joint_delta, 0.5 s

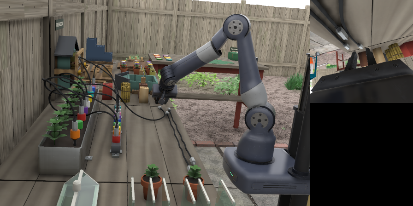R joints 25 27 100 -59 47 -77, 419 -322 52, 3 -71 -70, 100 4 0, 29. Torso joints 388. Base. Camera 626 1259 472, -11 -96 -26, -99 9 7

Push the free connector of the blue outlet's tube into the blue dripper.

R560520533405369492500 B500500500
